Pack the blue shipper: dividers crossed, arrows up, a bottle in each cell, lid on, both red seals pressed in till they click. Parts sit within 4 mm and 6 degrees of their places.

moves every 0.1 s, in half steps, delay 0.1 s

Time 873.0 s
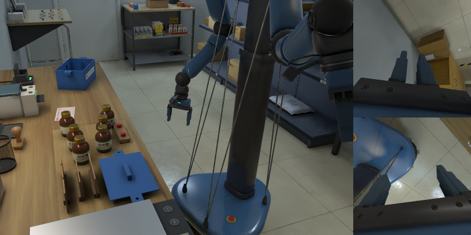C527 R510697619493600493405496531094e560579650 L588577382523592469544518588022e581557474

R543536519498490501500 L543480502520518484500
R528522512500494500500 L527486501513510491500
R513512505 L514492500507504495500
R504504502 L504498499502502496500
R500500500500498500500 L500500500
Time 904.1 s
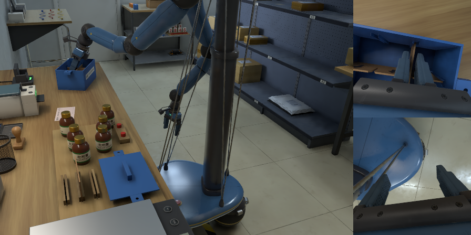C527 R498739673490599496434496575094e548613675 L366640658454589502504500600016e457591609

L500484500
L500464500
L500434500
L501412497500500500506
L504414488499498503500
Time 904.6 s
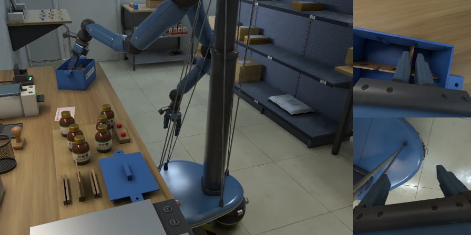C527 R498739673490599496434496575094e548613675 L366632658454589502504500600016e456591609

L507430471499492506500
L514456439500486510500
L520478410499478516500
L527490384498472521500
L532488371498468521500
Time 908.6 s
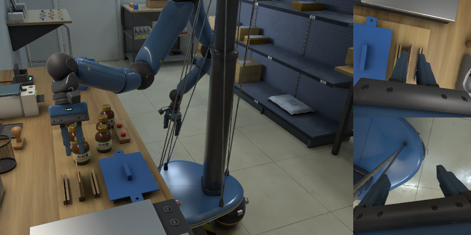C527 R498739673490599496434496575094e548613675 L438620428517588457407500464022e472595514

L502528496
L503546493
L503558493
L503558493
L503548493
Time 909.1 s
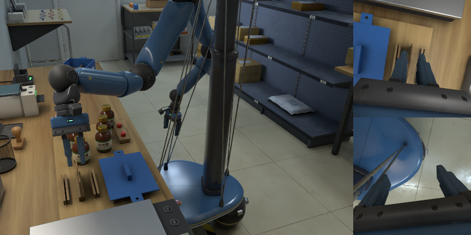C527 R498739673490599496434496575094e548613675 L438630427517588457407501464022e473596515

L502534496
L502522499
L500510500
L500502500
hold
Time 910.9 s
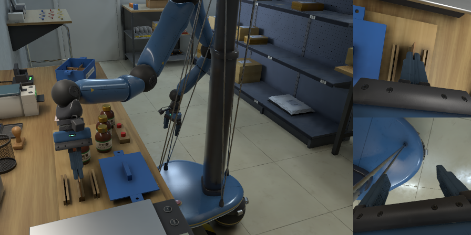C527 R498739673490599496434496575094e548613675 L439637426517588456407500464002e475598516

L500410500
L500396500
L500396500
L500422500
L502454499
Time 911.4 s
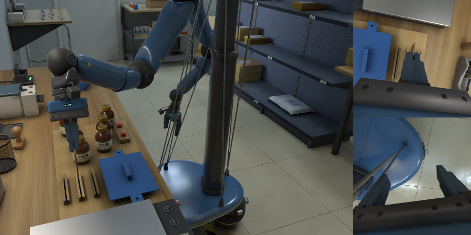C527 R498739673490599496434496575094e548613675 L438613426517588456407499464002e472592512

L502478499
hold
hold
hold
B497498500
B491491500
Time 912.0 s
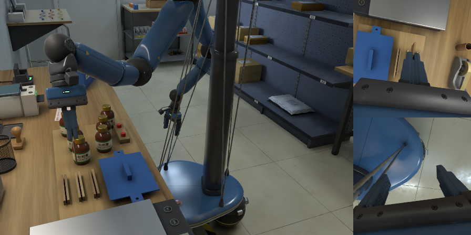C527 R498739673490599496434496575094e548613675 L439607425517588456407500464002e470590510

B483482499
B476473499
B471467499
B469465499
B471468499
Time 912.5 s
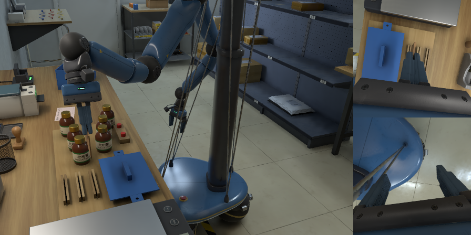C527 R508739683490599497434496575094e558613686 L448608436517588456407500464002e480590521

B476474499
B483482499
B492492500
hold
hold
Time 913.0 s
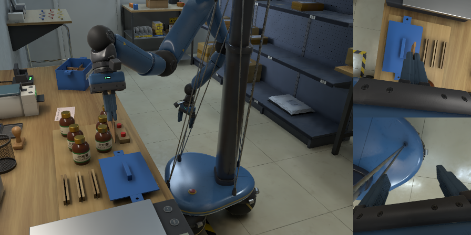C527 R520739697489599496435496576094e569613699 L459606451516588455407499465002e491590535

hold
hold
hold
hold
hold
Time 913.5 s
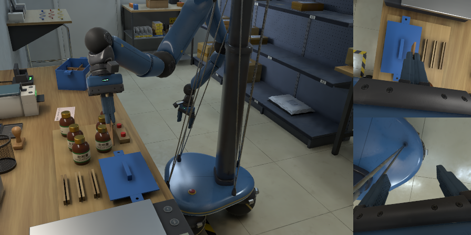C527 R519739696490599497435496575094e569613699 L458607449517588456407500464002e491590534

hold
hold
L491500508500504500500
L483498524500510500500
L468496544500520500500
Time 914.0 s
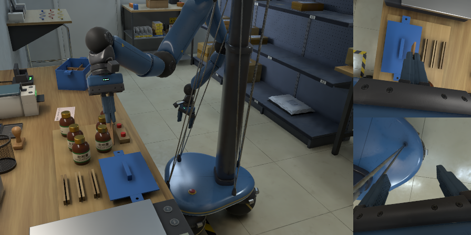C527 R519739696490599497435496575094e569613699 L458607450516588456406500466002e491590534

L450498564500530500500
L433498583500538500500
L423498600500546500500
L418498610500548500500
L421496614502546499500
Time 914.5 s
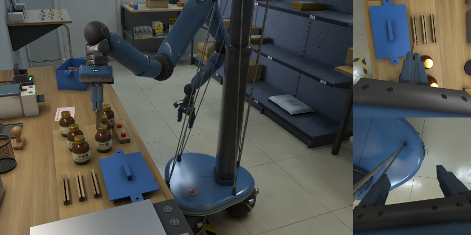C527 R519739696490599497435496576094e569613699 L443607469502588452400500496002e488598546

L425496616502546499500
L426496617501546502500
L425496620501544502500
L429496622502542499500
L432494623500540500500
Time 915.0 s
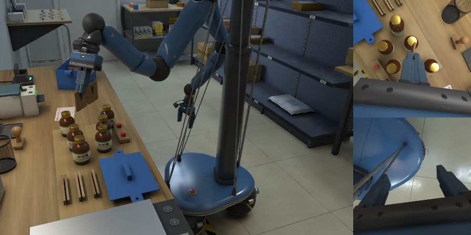C527 R519739696490599497435496575094e569613699 L421606501481588456408500538002e485604561

L433494624501540502500
L436496625502540499500
L438496624500538500500
L439498625501536502500
L443498628501536502500
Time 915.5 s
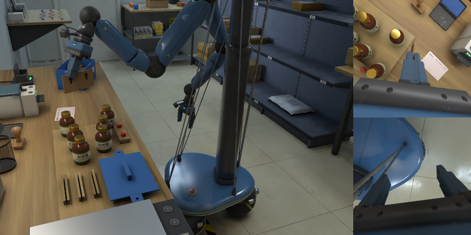C527 R519739696490599497435496575094e569613699 L403604536467588466428500570002e480605574

L445498628500536500500
L447500630502534499500
L448500629503532501500
L449500630501532502500
L452502631500532500500
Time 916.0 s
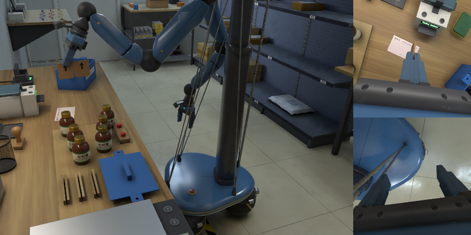C527 R519739696490599497435496575094e569613699 L388604571458588479455500589002e475603587

L453504632500532500500
L455506631501530502500
L458508632501528502500
L460510632501526502500
L461510629501526502500
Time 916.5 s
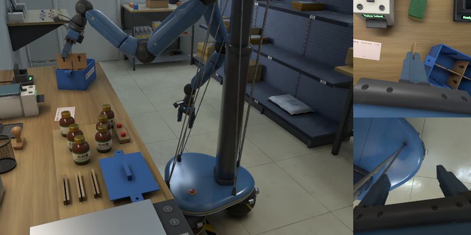C527 R519739696490599497435496575094e569613699 L375606608453588491482500598002e469597601

L466510619500524500500
L472510603500520500500
L481508574503514501500
L487506548503508501500
L493504525501504502500
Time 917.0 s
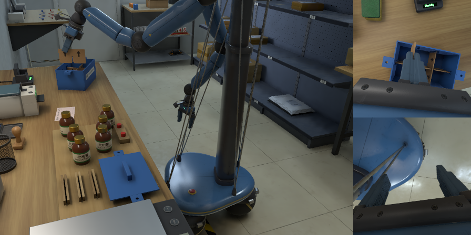C527 R519739696490599496435496575094e569613699 L366609638453588501502500600002e464588613

L495500511
L498500504500502500500
hold
hold
L502512499
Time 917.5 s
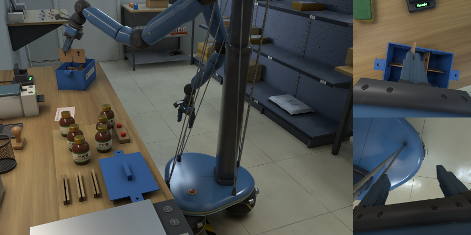C527 R519739696490599496435496575094e569613699 L365610642452588503505500600002e463587615

L502526499
L500536500
L500538500
L500542500
L500542500
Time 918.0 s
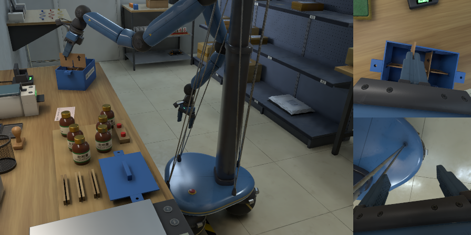C527 R519739696490599496435496575094e569613699 L365617642452588503505500600002e465589614

L500544500
L502548499500498500500
L502554499
L500556500
L500548500
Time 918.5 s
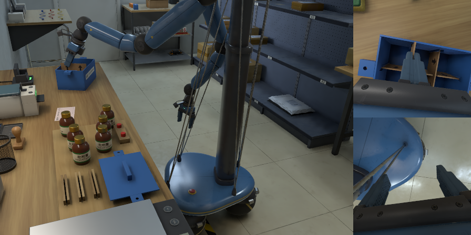C527 R519739696490599496435496575094e569613699 L365630641453588502504500600002e467592614

L500538500
L500526500
L502518499
hold
hold
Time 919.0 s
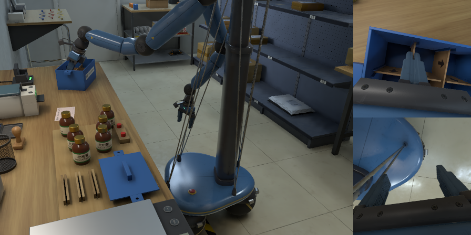C527 R519739696490599496435496575094e569613699 L365639641452588502504500600002e468593613

L500504500500500500514
hold
hold
hold
hold
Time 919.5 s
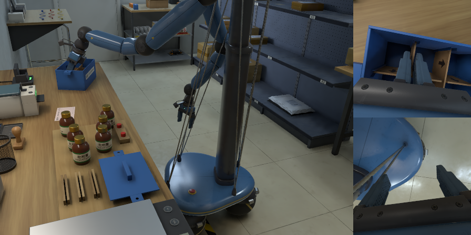C527 R519739696490599496435496575094e569613699 L365640641453588502504500600016e468593613

hold
hold
hold
hold
hold
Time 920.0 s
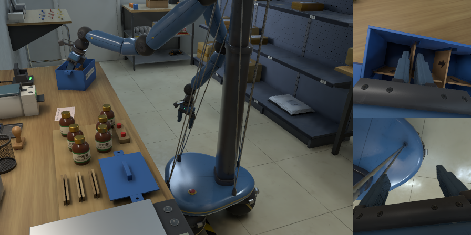C527 R519739696490599496435496575094e569613699 L365640641452588502504500600016e468593613

hold
L501484502
L501464502
L500436500
L501414497500500500532
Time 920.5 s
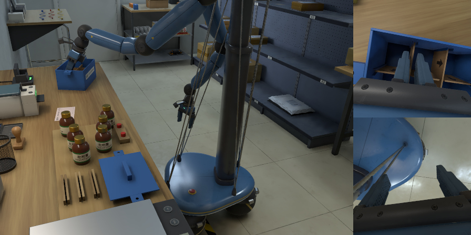C527 R519739696490599496435496575094e569613699 L365636642452588502504500600016e468593613

L503412491499498503500
L512426479500494507500
L526454457499486516500
L539476434499478523500
L554486409498472526500
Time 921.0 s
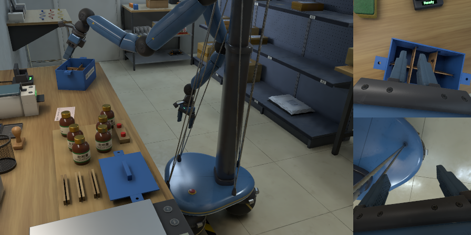C527 R519739696490599496435496575094e569613699 L368617637447585499499500600031e470595612

L566488391497468527500
L573490384494464523500
L574492383495462518500
L574496383495462511500
L577500383496464508500
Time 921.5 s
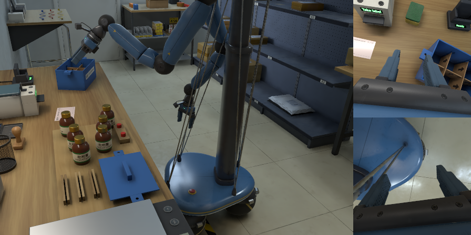C527 R519739696490599496435496575094e569613699 L386613608433571479469499595048e491612602

L579502382496464505500
L580506381495462503500
L580510384497462502500
L580512384498462501500
L580514384498462501500
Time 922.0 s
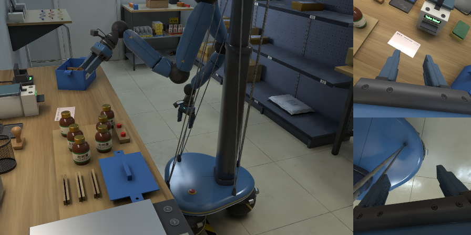C527 R519739696490599496435496575094e569613699 L408614577441567455439499579048e508619594

L583518384497464499500
L582520387497464499500
L579522389498464501500
L571520402498468501500
L559516420496474501500
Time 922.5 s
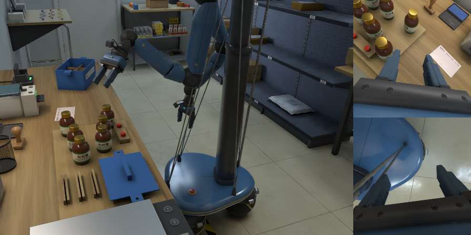C527 R519739696490599496435496575094e569613699 L430618546458566437416499555048e522622590

L540512443496480501500
L525510466497488499500
L511504485
L502502496500498500500
hold
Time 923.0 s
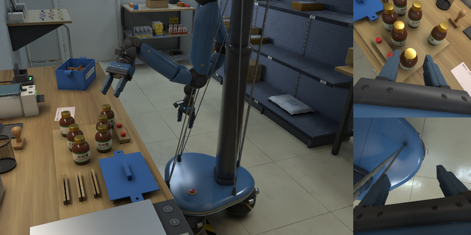C527 R519739696490599496435496575094e569613699 L440621533468564430409500542048e527622590

L500500500
L499500498
L496512488
L492524479
L488532472499500498500
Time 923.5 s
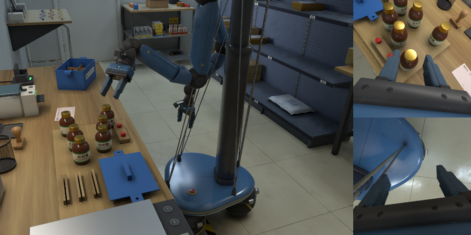C527 R519739696490599496435496575094e569613699 L439623531468564430409500541048e527622589

L486534469
L490528475
L494516485
L497506492
L499502498
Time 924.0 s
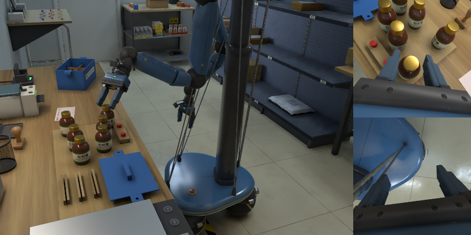C527 R519739696490599496435496575094e569613699 L437630524469564430409500541048e526622589

hold
L500500500500500500470
hold
hold
hold
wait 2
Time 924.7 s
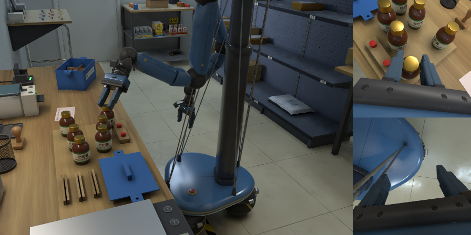C527 R519739696490599496435496575094e569613699 L437630524469564430409500541031e525622589

hold
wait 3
L500486500
L500466500
L500434500
L499408503
